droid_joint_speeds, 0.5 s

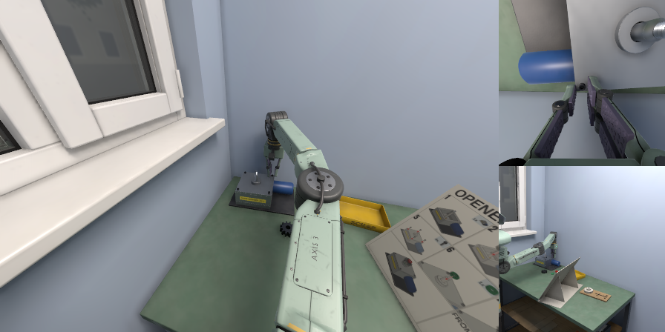R joints 10 103 -89 41 -84 97 -150, 914 124 101, 6 0 -100, -2 100 0, 16. Torso joints 602. Base. Camera 242 27 535, 82 26 -51, 30 -95 0

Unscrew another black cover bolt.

[0.05, 0.02, -0.04, 0.07, 0.05, -0.01, 2.09, 0.86, 0.000, 0.000, 0.000, 0.000]
